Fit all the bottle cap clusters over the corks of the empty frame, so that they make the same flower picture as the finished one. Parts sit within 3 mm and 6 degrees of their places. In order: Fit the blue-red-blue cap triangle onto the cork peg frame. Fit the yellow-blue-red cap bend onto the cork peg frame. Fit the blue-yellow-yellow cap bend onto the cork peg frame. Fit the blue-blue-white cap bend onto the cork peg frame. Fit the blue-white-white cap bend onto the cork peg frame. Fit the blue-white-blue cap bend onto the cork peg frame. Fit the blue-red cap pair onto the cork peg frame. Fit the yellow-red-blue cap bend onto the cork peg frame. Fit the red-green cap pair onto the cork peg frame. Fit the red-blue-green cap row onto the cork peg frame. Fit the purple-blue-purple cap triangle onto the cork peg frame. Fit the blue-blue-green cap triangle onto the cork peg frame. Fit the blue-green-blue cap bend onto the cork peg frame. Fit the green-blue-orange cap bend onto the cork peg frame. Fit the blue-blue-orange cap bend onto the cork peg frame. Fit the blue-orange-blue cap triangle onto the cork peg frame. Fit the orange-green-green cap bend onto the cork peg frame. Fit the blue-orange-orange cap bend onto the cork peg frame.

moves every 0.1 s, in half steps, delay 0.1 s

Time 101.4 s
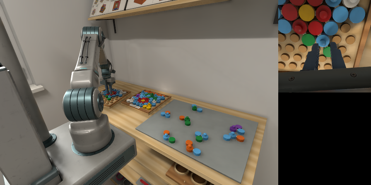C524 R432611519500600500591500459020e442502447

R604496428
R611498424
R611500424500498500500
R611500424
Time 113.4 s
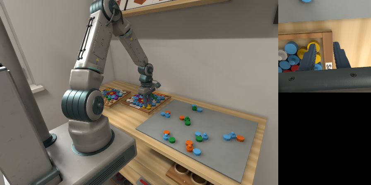C524 R506610455500600501435501424031e468479422

R595498399
R595500399
R595500399
R596500401500502500500
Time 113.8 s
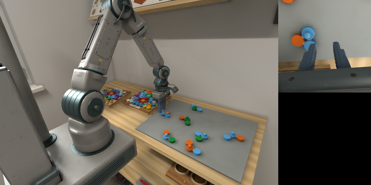C524 R525610435500600500434500425031e481479414

R596500401
R595500399
R595500399
R593500401500502500500
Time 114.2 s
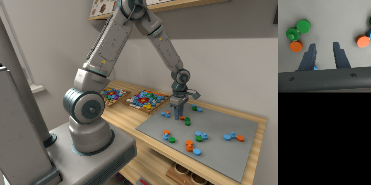C524 R545610415499600500433500425031e494481405

R588506407
R579512417
R556522440
R536526465
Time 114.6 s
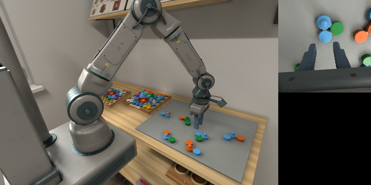C524 R563611396499600500433499426031e506486396

R515520486
hold
hold
hold
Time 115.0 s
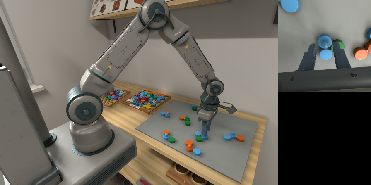C524 R567614391499600500433499426031e511489394

R500500500
R500510500
R501526498
R500532500
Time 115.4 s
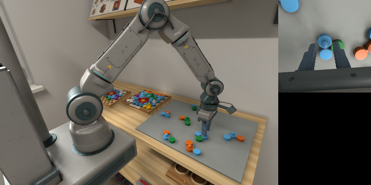C524 R567615391499600500433499426031e511490394

R500522500
R498508499501502498468
hold
R500502500
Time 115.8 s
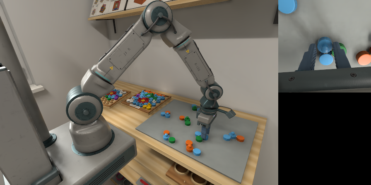C524 R567619391500600500433500426020e513492394

R500502500
hold
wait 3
R499474502500498500500
R493446508500496500500
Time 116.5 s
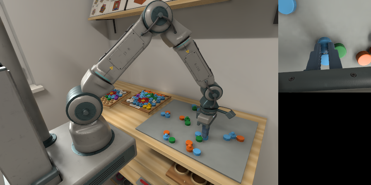C524 R567619391500600500432500426012e513492394

R470434529500488500500
R442446553500476500500
R416466576500466500500
R403482585500462500500
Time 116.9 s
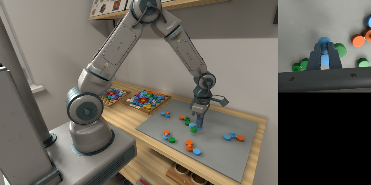C524 R560608398500600500441500419012e504484395

R396494593499460502500
R396498593499458502500
R396498593500458500500
R396498590500458500500
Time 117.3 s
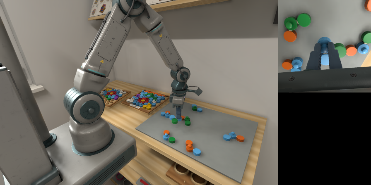C524 R539607416500600500466500406012e492477400

R396500593500458500500
R398500594502458501500
R396500593502460501500
R396500590502460501500
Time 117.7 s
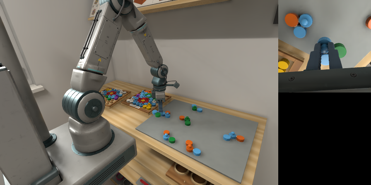C524 R518606435500600500495500400012e480474406

R398500591500458500500
R398500594500458500500
R398500594500458500500
R396500593502460501500
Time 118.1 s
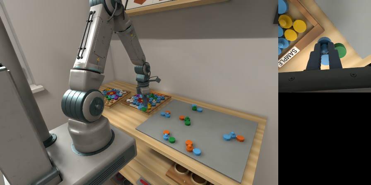C524 R497607453501600500523500403012e470474413

R398500591502458501500
R398500591502458501500
R398500591500458500500e466522539
R396500593500460500500e466526542
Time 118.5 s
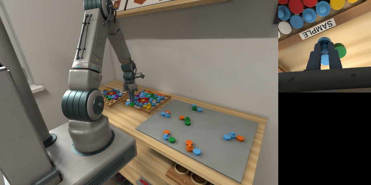C524 R476607472500600500551500414012e461477421

R398500591500460500500
R396500593502460501500
R396500593502458501500
R398500594502458501500
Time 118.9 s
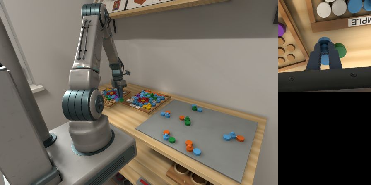C524 R455607490500600500573500431012e453482430

R399500593500460500500
R399500593500460500500
R396500593502458501500
R396502593502458501500
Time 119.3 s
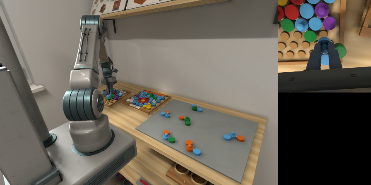C524 R434606509501600499589499455012e445492440

R396502593502458501500
R401502591502460501500
R409504585502464501500
R423508574502468501500
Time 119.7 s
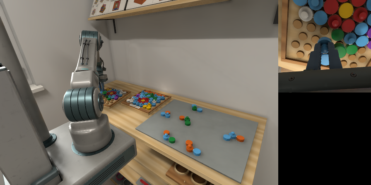C524 R413607527500600499598500482012e437508450

R444514552502478501500
R467516532503486500500
R485512514
R496504505
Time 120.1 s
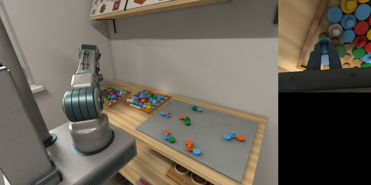C524 R403610536500600500600500497012e429524456

hold
hold
hold
R500514500
R500526500
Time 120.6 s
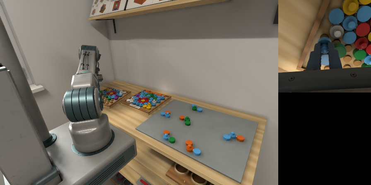C524 R403610537500600500600500497012e429525456

R500534500
R500528500
R501520498
R501516498
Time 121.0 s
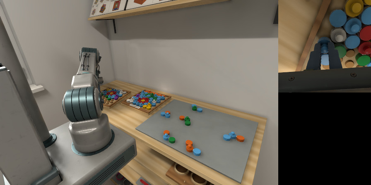C524 R402616537500600500600500497012e428529457

hold
hold
hold
R500500500500500500510
R500500500500500500508
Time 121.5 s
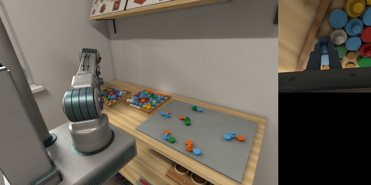C524 R403618537500600500600500497012e428530458

hold
hold
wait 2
R501472498
R508448497
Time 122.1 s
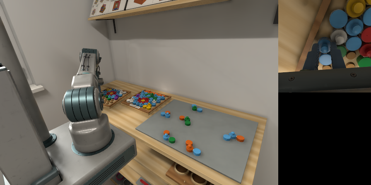C524 R403618537500600500600500497020e428530458

R536448483500502500500
R570474465500506500512
R603492451500510500500
R618496443500512500500
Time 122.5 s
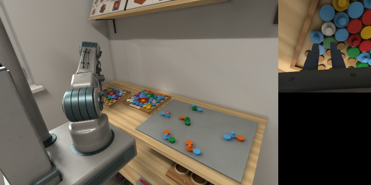C524 R409610533500600500600500495026e433519455

R626498439497512500500
R625500441497512500500
R625500441500512500500
R623498440500512500500
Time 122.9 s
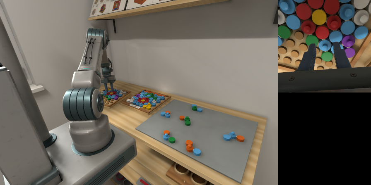C524 R434610522500600500599500487032e447505449

R624498438500512500500
R625500441500512500500
R625500441498512499500
R626498439498512499500
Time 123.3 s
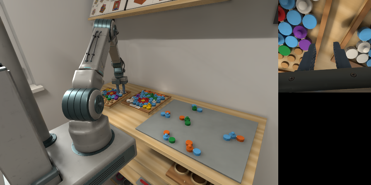C524 R459610510500600501598500478032e460496442

R625498441500512500500
R625500441500512500500
R625500441500512500500
R625500441498512499500
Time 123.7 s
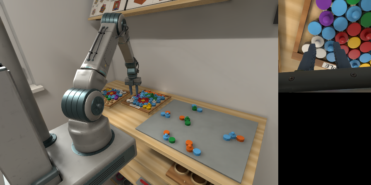C524 R484609499500600500595500470032e472492434

R625500441500512500500
R626500442500512500500
R627500441500512500500
R625500441500512500500
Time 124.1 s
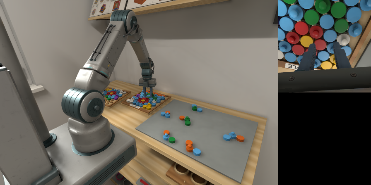C524 R509610487500600500593500462032e485491427

R625500441500512500500
R625500441500512500500
R626500442498512499500
R625500441498514499500
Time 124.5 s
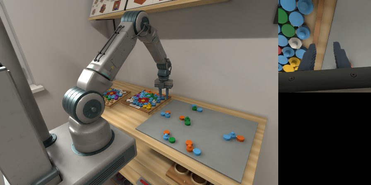C524 R535610475500600500589500455032e497494421

R625500441500514500500
R625502441501512498500
R616506444501510498500
R603514451500508500500
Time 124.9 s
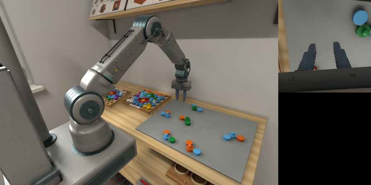C524 R560609463500600500585500447032e508500414

R575522465500506500500
R547528479500504500500
R519520493
hold
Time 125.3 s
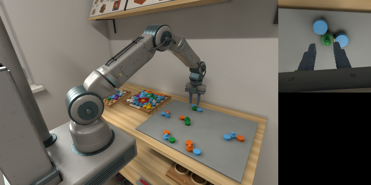C524 R576613456499600500582500443032e517509411

hold
hold
hold
R500516500
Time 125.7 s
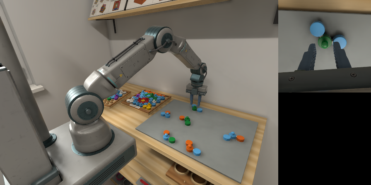C524 R577614456500600500582500443032e518510411

R500530500
R500530500
R500514500501502498467
R498504499
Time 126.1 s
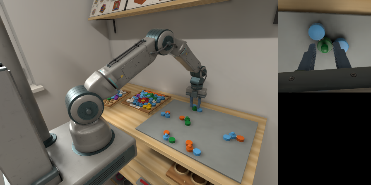C524 R577619456500600500582500443031e519512412

R498502499500500500500
hold
hold
R499474502
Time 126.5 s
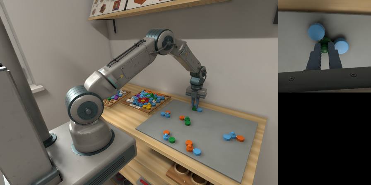C524 R577619456500600500582500443012e519512412

R492448503
R463434516
R428446528500498500500
R398464545500496500500
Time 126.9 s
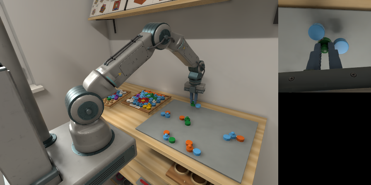C524 R573610457500600500582500443012e515506411

R382482549499494502500
R373494552
R373498552500496500500
R373498552500496500500
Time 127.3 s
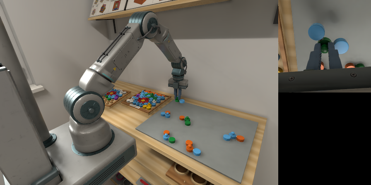C524 R549607467500600500584500445012e503495415

R375498551500494500500
R375500551
R375500551499496502500
R375500551499496502500
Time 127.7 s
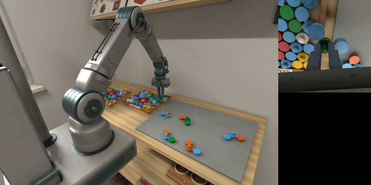C524 R524607477500600500585500448012e491489421

R376500552500496500500
R375500551500496500500
R373500552500496500500
R375498551500496500500e447502528
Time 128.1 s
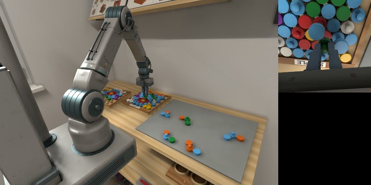C524 R498607487500600500587500450012e478487427

R376500552502494501500e447506528
R376500552e443510530
R375500553499496502500e439512532
R375500551500496500500
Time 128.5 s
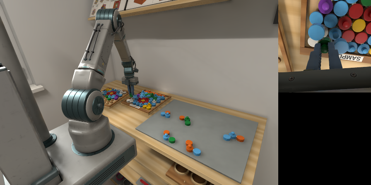C524 R473607498500600500588500453012e466488433

R375500551500494500500
R375500551
R376500552500496500500
R376500552502496501500
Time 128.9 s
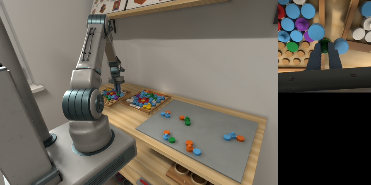C524 R448607508500600500590500455012e453492439

R378500550502496501500
R387504545500496500500
R402508540500496500500
R433514529
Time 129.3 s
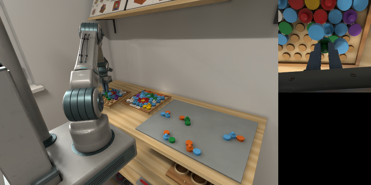C524 R424607517500600500591499458012e440499445

R460518519
R484514507
hold
hold
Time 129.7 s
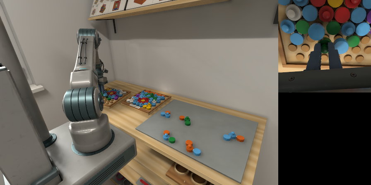C524 R416610521500600500591500459012e435505448

hold
hold
R502514501
R503528500
R503534500
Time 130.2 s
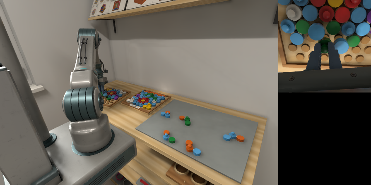C524 R416610521500600500591500459012e435505449

R500530500
R498522499
R500516500
hold
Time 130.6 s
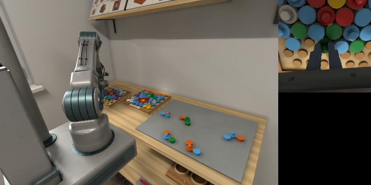C524 R416617521500600500591500459012e435509450

hold
hold
R500500500500498500510
R500500500500498500508
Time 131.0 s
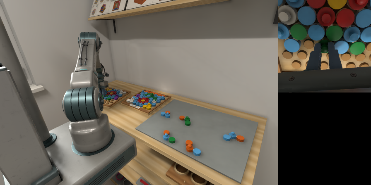C524 R416618521500600500591500459012e435509451

hold
hold
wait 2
R501472498
R507448492500504500500
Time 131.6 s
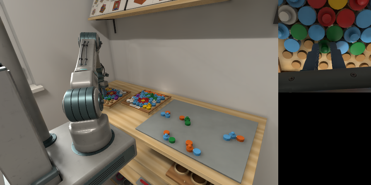C524 R416618521500600500591500460020e435509451

R525450468500512500500
R549476437500520500511
R572492414500530500500
R586496400500536500500
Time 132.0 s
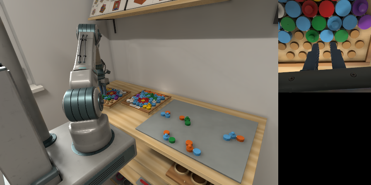C524 R423610513500600500587500451031e437500445

R588498394498540499500
R590500393498540499500
R587498393497540500500
R590498393499540502500
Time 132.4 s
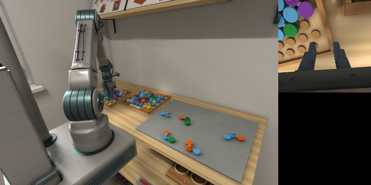C524 R441610492500600500570500429031e443487435

R590498393500540500500
R588500391498540499500
R587500393498540499500
R588500394498540499500
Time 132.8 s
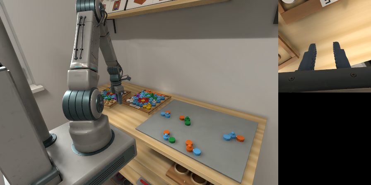C524 R459610470500600500548500412031e451478425

R588498394498540499500
R588498394498540499500
R588500394500540500500
R588500394500540500500
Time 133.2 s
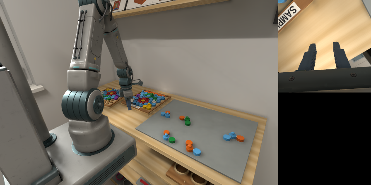C524 R477610449500600500521500402031e459473415

R588500394500540500500
R588500394497538500500
R588500394498538499500
R588500394498540499500
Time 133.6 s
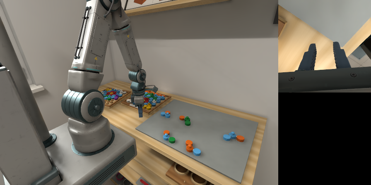C524 R495610428500600500494500400031e470470406

R586500394500540500500
R587500396500540500500
R582506402500536500500
R573512412498530499500
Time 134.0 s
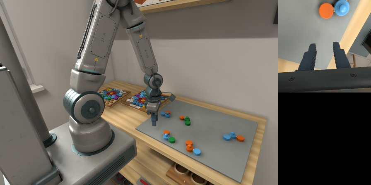C524 R512610407500600501467501406031e481470395

R552522437498522499500
R533526462498514499500
R514520483
hold
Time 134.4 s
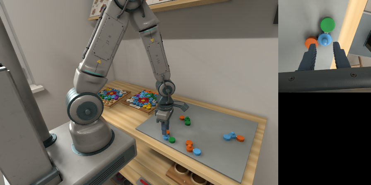C524 R522614395500600500454500411031e491473390

R500500500500500500500
hold
hold
R500518500
R499534502
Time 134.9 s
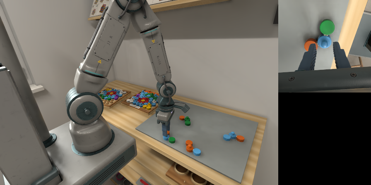C524 R522615395500600500454500411031e492474390

R500532500
R500514500500500500468
R500504500
hold
